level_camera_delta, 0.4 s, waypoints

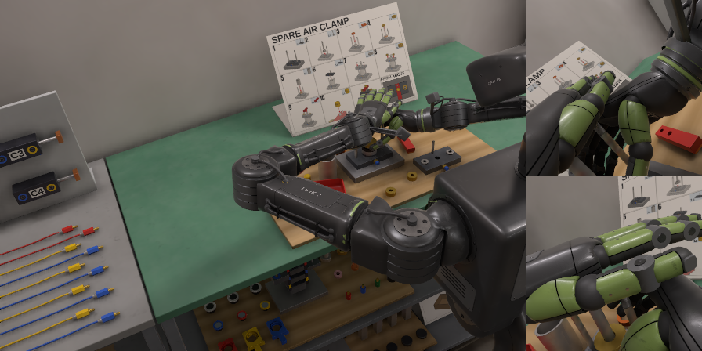R 168 819 1126, -83 46 -31, -44 -20 87, 49, tips 16 11 125, 21 75 126, 4 74 125, -13 76 122, -28 78 110. L 209 807 1140, 21 87 45, -31 50 -81, 29, tips 56 -104 74, 27 -143 97, 4 -153 102, -17 -145 97, -40 -123 85. Base. Camera 910, -8 63 77, 99 12 0

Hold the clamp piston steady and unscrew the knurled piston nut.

R529500520500501500490t498511500i500499499m500501500r500500500l500500500 L502522500500500496500t500500500i500500500m500500500r500500500 B500500500
